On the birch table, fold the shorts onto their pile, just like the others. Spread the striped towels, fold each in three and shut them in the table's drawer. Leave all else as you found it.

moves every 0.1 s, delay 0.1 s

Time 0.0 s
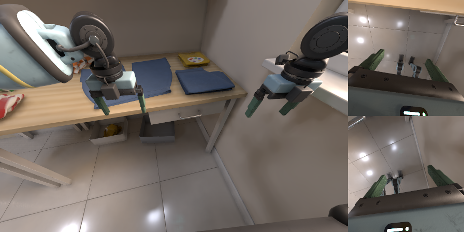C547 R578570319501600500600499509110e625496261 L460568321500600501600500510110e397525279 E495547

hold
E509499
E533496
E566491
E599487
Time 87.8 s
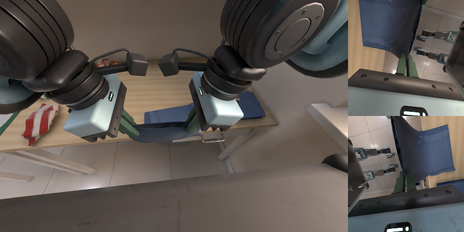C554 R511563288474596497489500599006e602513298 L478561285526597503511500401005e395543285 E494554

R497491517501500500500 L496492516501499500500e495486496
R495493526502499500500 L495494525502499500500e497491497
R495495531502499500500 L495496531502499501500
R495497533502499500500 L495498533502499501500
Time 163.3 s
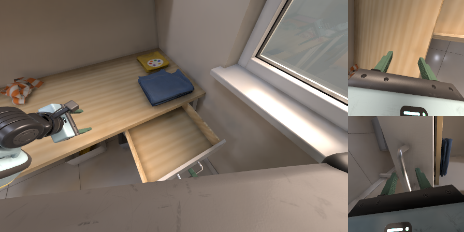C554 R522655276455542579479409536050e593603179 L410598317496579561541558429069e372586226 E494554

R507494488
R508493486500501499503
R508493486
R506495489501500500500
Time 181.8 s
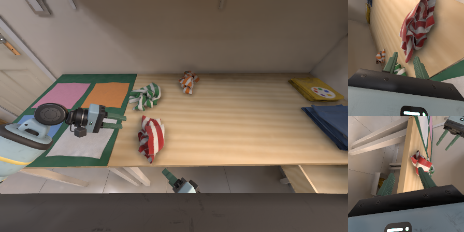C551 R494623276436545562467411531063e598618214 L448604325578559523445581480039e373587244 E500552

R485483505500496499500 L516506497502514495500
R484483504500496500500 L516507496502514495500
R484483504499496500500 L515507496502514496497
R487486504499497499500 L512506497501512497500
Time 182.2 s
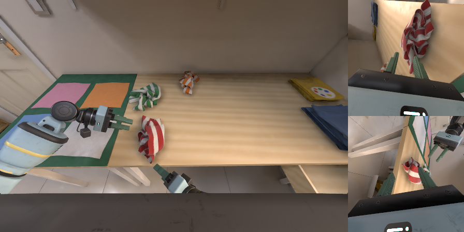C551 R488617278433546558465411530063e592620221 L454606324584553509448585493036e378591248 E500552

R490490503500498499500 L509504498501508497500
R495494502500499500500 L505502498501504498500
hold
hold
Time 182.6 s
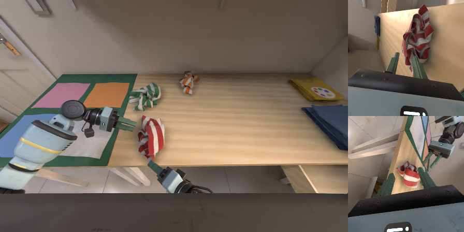C551 R484613279432547556463412530063e587622227 L457608323587550501450587500036e382594251 E500552

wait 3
R499500500499500500500
R498501500498500501500
R496501500496500502500e500500506
R494502499494500503500e499499510
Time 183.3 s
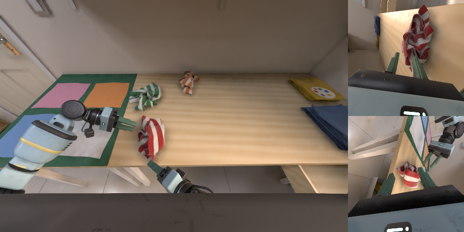C551 R484613279432547556464412531063e586622227 L457608323587550501450587499036e382594251 E500552

R492502500493501504500e498499512
R491503500491502505500e496500514
R490503499488502505500e495499516
R488504499486502505500e494498519
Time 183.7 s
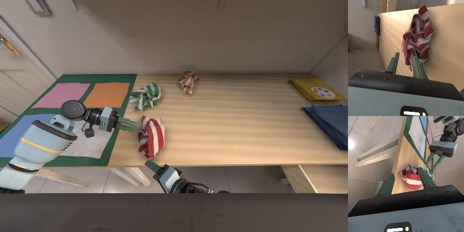C551 R481614279430549552470414541063e585622232 L457608323587550501450587499036e382594251 E500552

R487504499485502506500e494497522
R486504499484503506500e493497523
R486504499482504505500e492495526
R486505498480505504500e491493528
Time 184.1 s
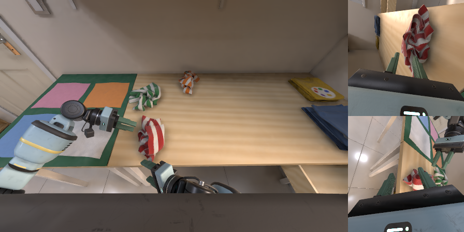C551 R474616279427554542481425564063e581620244 L457608323587550501450587499036e382594251 E500552

R486506498479505504500e491491529
R487505499478506503500e491489530
R488505499477507501500e490487532
R489505499477509500500e489486533
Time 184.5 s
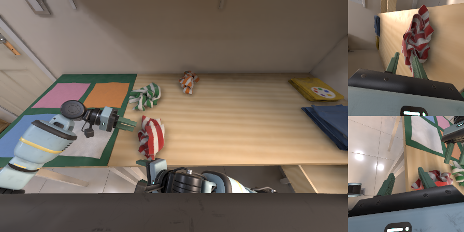C551 R469618278427561531490446583063e578617254 L457608323587550501450587499036e382594251 E500552

R491506499477510498500e489484532
R493505500477511497500e488481532
R495504500477513496500e489479532
R496504501477515494500e488477531
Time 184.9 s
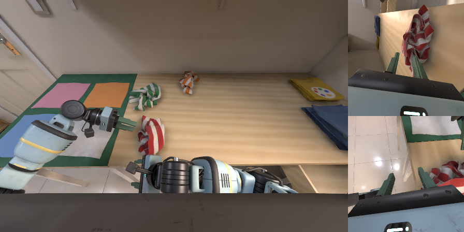C551 R464621278434573517506483598063e572607271 L457608323587550501450587499036e382594251 E500552

R498504503479516492500e488475529
R501503503480517491500e488473528
R503502504481519490500e489472527
R504501506483520490500e489472525 L501500500
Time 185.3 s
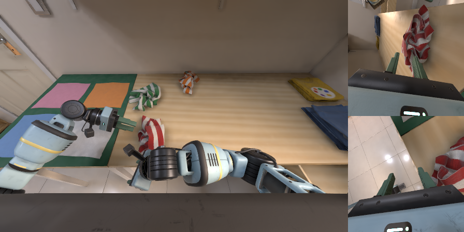C551 R464623279444583508527509596063e568599281 L457608323587550501450587499036e382594251 E500552

R506499507485521489500e489471523
R507498507486521489500e489470521
R508497507488522489500e489469518
R509496508490522488500e489470516
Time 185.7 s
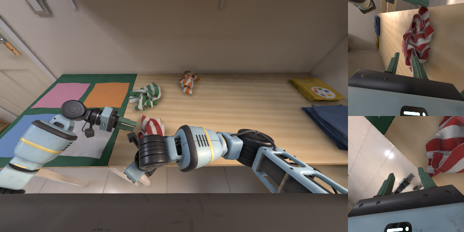C551 R467622282463593502562523575063e562582293 L458608323587550501450587499036e382594251 E500552

R509494509491522489500e490471514
R509494509493522490500e491473512
R509493508495521490500e491474510
R509492508496520490500e491475508
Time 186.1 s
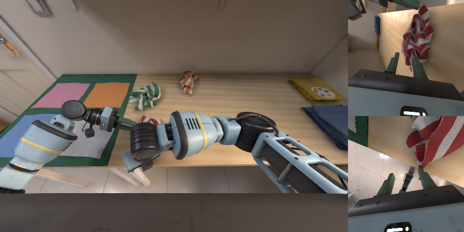C551 R470620286477597501584520550063e558573297 L458608323587550501450587499036e382594251 E500552

R508492507496518491500e492476507
R507493506497517493500e493479506
R507493506499516493500e494482504
R506493505499513494500e494484503
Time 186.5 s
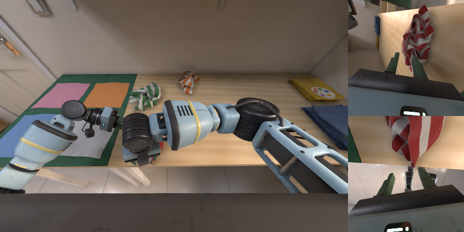C551 R474617289490600500597509523063e555563301 L458608323587550501450587499036e382594251 E500552

R504494504499511495500e495487502
R504495504500509496500e497490502
R503496503500507497500e497492501
R502498502500504498500e499494501
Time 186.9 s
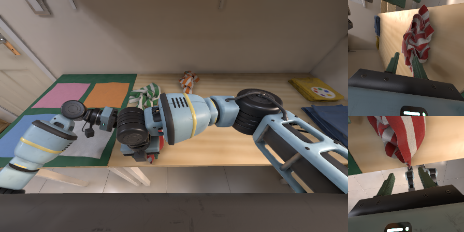C551 R476614291498600500600502505063e553557302 L458608323587550501450587499036e382594251 E500552

R501499501500502499500
hold
hold
hold
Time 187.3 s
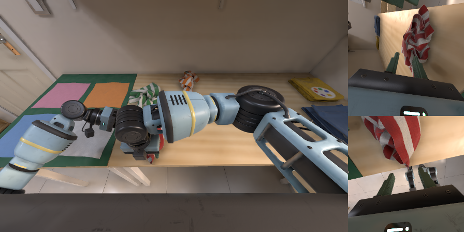C551 R476613292500600500600500501063e553555302 L458608323587550501450587499036e382594251 E500552

R500503499 L502501501
R499508499 L505502501
R499512499 L508503502
R499515499500500501497 L509503502
R500516498 L510503502
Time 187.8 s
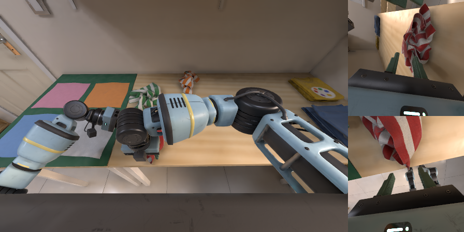C551 R476617291500600500600500501062e552558301 L460609323587550501450587499036e384595253 E500552

R500515498 L511504503
R499515498 L511504503
R499516499500499500500 L510504502
R499513499 L508503502
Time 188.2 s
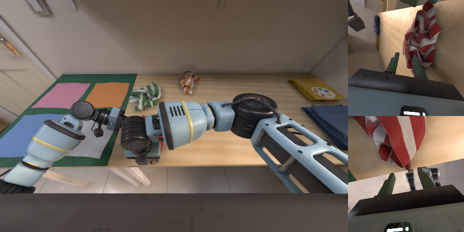C551 R476623290500600500600500501060e552561301 L464610324587550501450587499036e386596254 E500552

R499509499 L506502501
R500505500
hold
hold
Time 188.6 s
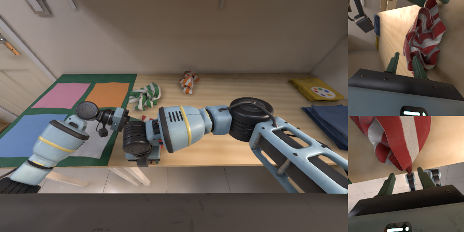C551 R476628290500600500600500502060e552564300 L467611325587550501450587499036e388597255 E500552

L500500500
hold
R500501500 L502501500
L503502500
R500503500 L505503500
R500504500 L506504500
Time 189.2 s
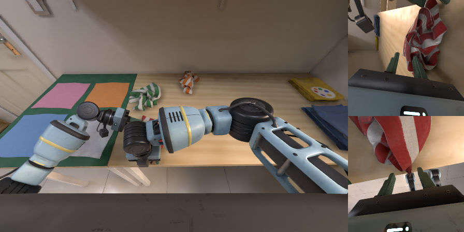C551 R476628290500600500600500502060e552564300 L468612325587550501450587499036e389598255 E500552

R500504500 L507505500
R500504501 L507504500
R500504501 L507504500
R500504501 L506504500
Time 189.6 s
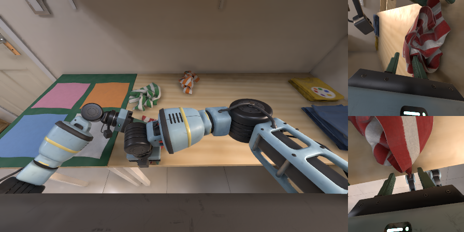C551 R476630290500600500600500502060e552565300 L471614325587550501450587499036e390599256 E500552

L505504500
R500502500 L504503500
hold
hold
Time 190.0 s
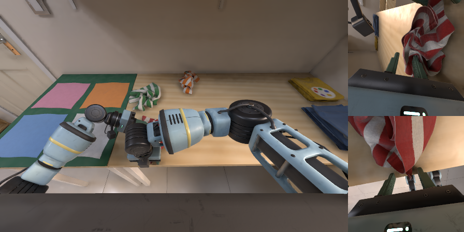C551 R476631290500600500600500502060e552565299 L473615325587550501450587499036e392600256 E500552

L500500500
hold
hold
hold
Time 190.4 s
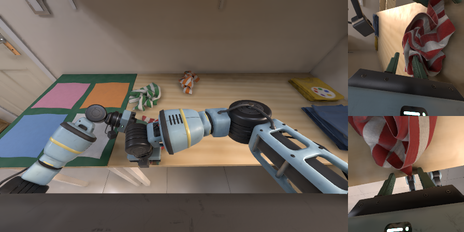C551 R476631290500600500600500502060e552565299 L473615325587550501450587499036e392600256 E500552

R500500500500500500490 L497497500
R500500500500500500482 L493493500
R500500501 L489490500
R500500501500500500492 L487487500
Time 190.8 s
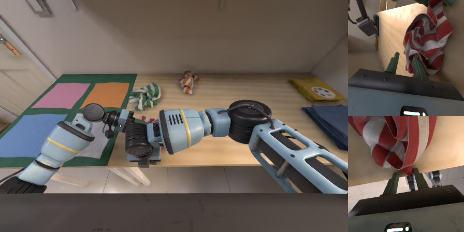C551 R476631290500600500600500502042e552565299 L471613325587550501450587499036e391599256 E500552

R500500501 L484484500
R500500501500500500491 L482483500
R500500501 L482483500
R500500501500500500492 L482483501
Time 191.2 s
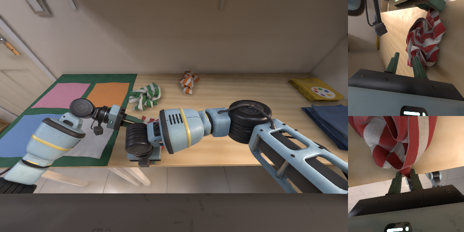C551 R476631291500600500600500502025e552565299 L464606325587550501450587499036e386596255 E500552

R500500501 L485486500
R500500501500500500493 L488489500
L492492500
R500500500500500500497 L495496500
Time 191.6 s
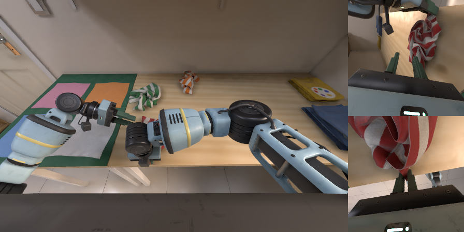C551 R476631291500600500600500502009e552565299 L457600325587550501450587499036e382592255 E500552

L498498500
R500500500500500500507
hold
R500500500500500500495
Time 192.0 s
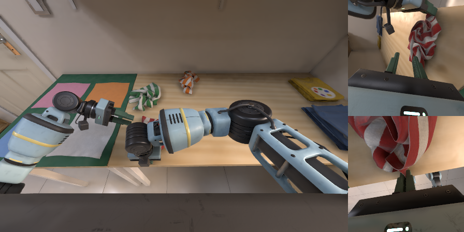C551 R476631291500600500600500502009e552565299 L457599325587550501450587499036e382592254 E500552

hold
hold
hold
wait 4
R501495500500498500500e501493502
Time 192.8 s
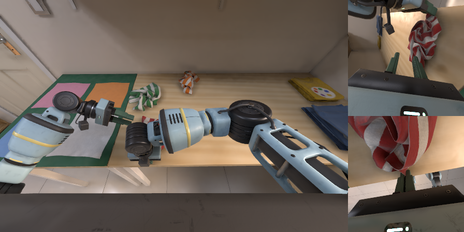C551 R476631291500600500600500502002e552565299 L457599325587550501450587499036e382592254 E500552

R504489501500495500500
R506483501500492500500
R507479502500491500500
R508478503500490500500
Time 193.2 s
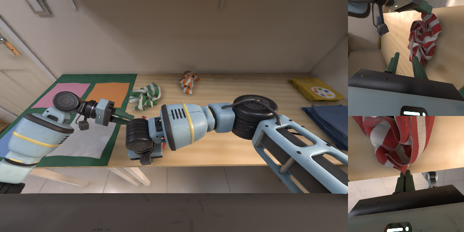C551 R478625292499600500599501511002e554562301 L457600325587550501450587499036e382592254 E500552

R509479503500489500500
R509480503501489500500
R509481504502489500500
R509481504503488501500
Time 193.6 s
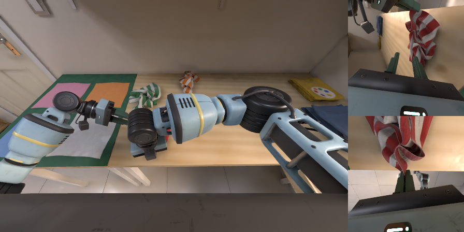C551 R482615294499600502596501529002e559555303 L457600325587550501450587499036e382592254 E500552

R509482505504487503500
R509483505504486503500e515486502
R509482505504486503500e516485502
R509482505505487503500e517487501
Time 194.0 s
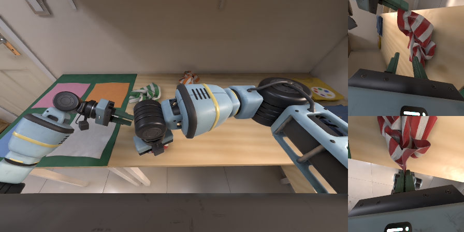C551 R485608296494600507589502546002e564551304 L457600325587550501450587499036e382592254 E500552

R509483506505487503500e518489500
R509483506505487503500e520489500
R510484506505487504500e520490499
R510483506505486504500
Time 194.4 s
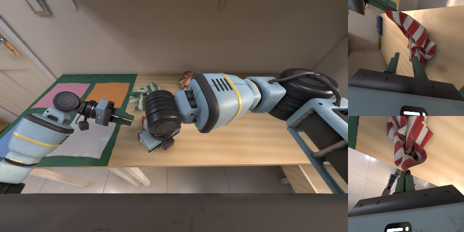C551 R490600298487598512578503563002e572545304 L457600325587550501450587499036e382592254 E500552

R510482506505486503500
R510484506504487503500
R510484506504487503500
R510485506505487503500
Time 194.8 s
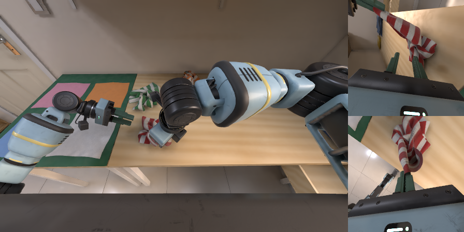C551 R494592301479596516563501578002e581541302 L457599325587550501450587499036e382592254 E500552

R510485507505487503500
R511485507505487503500
R512486507505486504500
R511485507505486504500
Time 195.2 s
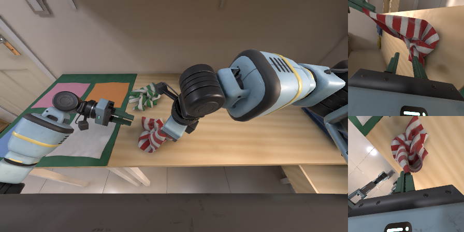C551 R499586304470594518546497589002e590539300 L457599325587550501450587499036e382592254 E500552

R512486507504487503500
R512486507505487503500
R512487508505487503500e521497490
R512487507505487504500e520498489
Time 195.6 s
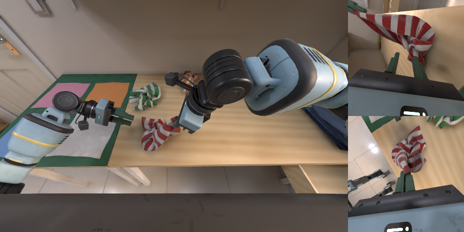C551 R504579307462591518527492596002e601539296 L457599325587550501450587499036e382592254 E500552

R513487508505486504500e520500488
R513489508505486503500
R512489508504487503500
R511492506503489503500 L500501500
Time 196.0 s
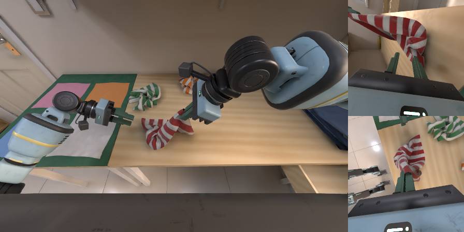C551 R510574311453587516507486599002e610539291 L457599325587550501450587499036e382592254 E500552

R508494505503492502500
R504497503502496501500
hold
hold
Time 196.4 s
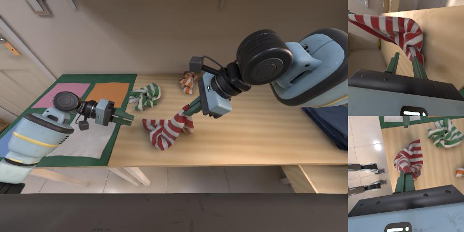C551 R513572312450585514498483598002e614540288 L457600325587550501450587499036e382592254 E500552

hold
hold
hold
hold
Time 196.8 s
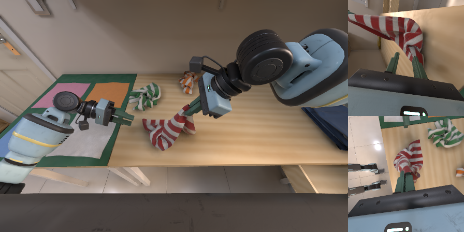C551 R513572312450585514498483598002e614540288 L457600325587550501450587499036e382592254 E500552

hold
hold
hold
hold
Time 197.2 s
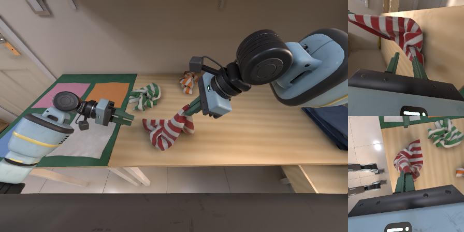C551 R513572312450585514498483598002e614540288 L457600325587550501450587499036e382592254 E500552

hold
hold
hold
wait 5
R502493501501499500500
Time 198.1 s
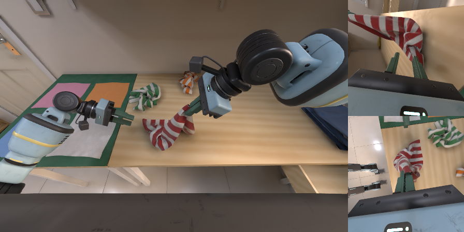C551 R513572312450585514498483598002e614540288 L457600325587550501450587499036e382592254 E500552

R503486504503499501500
R504479506504500502500
R504474507505500502500
R505472508506499502500
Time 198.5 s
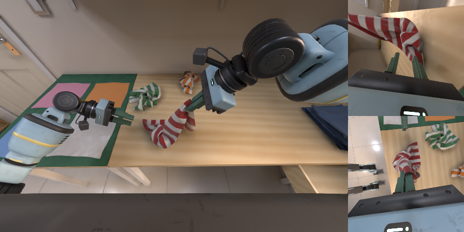C551 R514566314448584517498479598002e615538287 L457600325587550501450587499036e382592254 E500552

R505472509506499501500e504486496
R505472509506499501500
R505472508506499502500
R505472508506499502500
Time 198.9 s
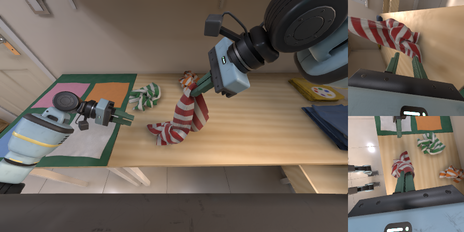C551 R516552318446580525498469595002e617531285 L457599325587550501450587499036e382592254 E500552

R505472508505500502500
R505471509505500502500
R505473508506499502500
R504477506505499502500e501491498
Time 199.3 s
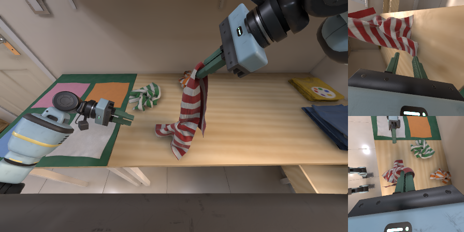C551 R519541322444577530498463593002e617528285 L457599325587550501450587499036e382592254 E500552

R503484505503500501500e501492497
R501491503
R500498501501500500500
hold
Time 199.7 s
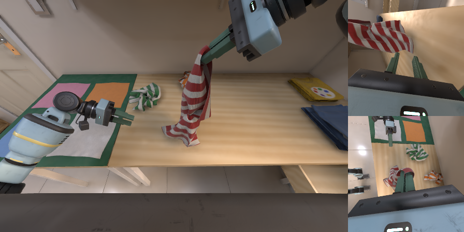C551 R520534324442575533498458591002e617526284 L457600325587550501450587499036e382592255 E500552

R500500500
hold
hold
hold
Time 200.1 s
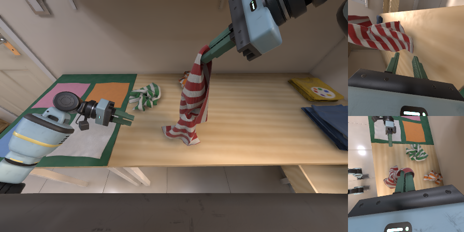C551 R520534324442574534498458591002e617526284 L457600325587550501450587499036e382592254 E500552

hold
hold
hold
hold
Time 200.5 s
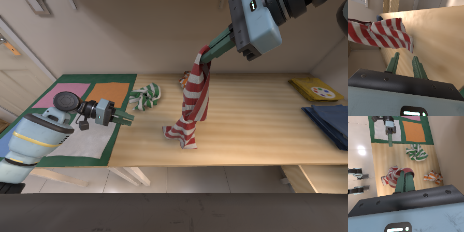C551 R520534324442574534498458591002e617526284 L457600325587550501450587499036e382592254 E500552

hold
hold
hold
hold
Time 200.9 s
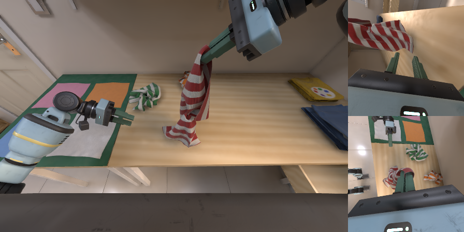C551 R520534324442574533498458591002e617526284 L457600325587550501450587499036e382592254 E500552

hold
hold
hold
hold
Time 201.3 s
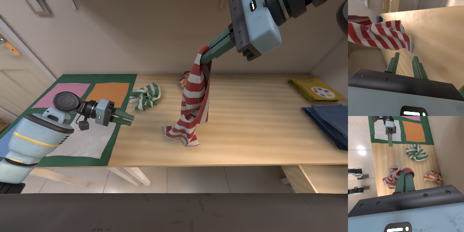C551 R520534324442574533498458591002e617526284 L457600325587550501450587499036e382592254 E500552

hold
hold
hold
hold
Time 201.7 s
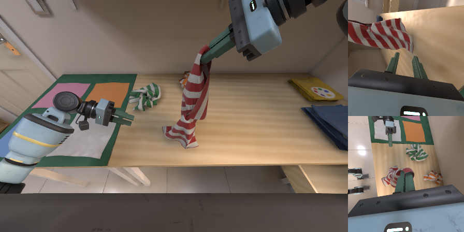C551 R520534324442574533498458591002e617526284 L457600325587550501450587499036e382592254 E500552

hold
hold
hold
hold
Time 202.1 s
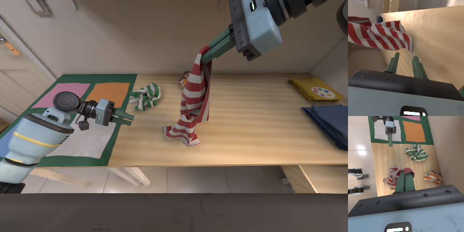C551 R520534324442574533498458591002e617526284 L457600325587550501450587499036e382592254 E500552

hold
hold
hold
hold
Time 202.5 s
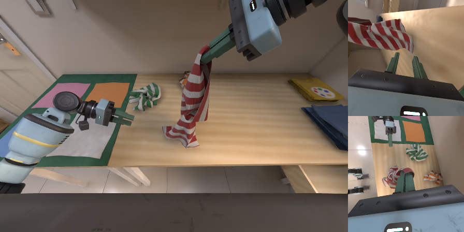C551 R520534324442574533498458591002e617526284 L457600325587550501450587499036e382592254 E500552

hold
hold
hold
hold
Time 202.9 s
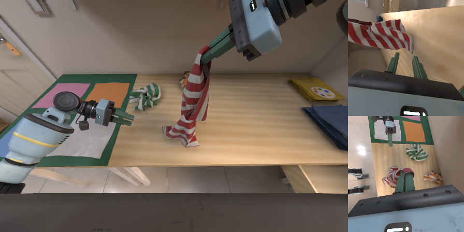C551 R520534324442574533498458591002e617526284 L457600325587550501450587499036e382592254 E500552

hold
hold
hold
hold
